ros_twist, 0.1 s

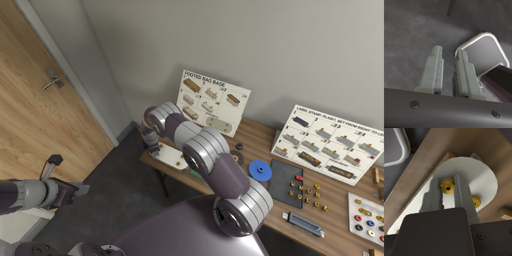R 512 -25 60, 0 0 -100, 100 -2 0, 19. L 331 246 294, 30 -27 -92, -67 -74 -1, 18. Base. Head -23 53. Camera 10 -28 884, 56 -24 -80, -39 -92 0

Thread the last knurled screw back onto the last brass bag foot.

right_twist: {linear: {x: -0.004, y: 0.002, z: -0.001}, angular: {x: -0.01, y: -0.01, z: -2.02}}
right_gripper: {position: 0.013}
left_twist: {linear: {x: 0.000, y: 0.000, z: 0.000}, angular: {x: 0.00, y: 0.00, z: 0.00}}
left_gripper: {position: 0.018}
cmd_vel: {linear: {x: 0.000, y: 0.000}, angular: {z: 0.00}}
head: {pan: 0.00, tilt: 0.00}
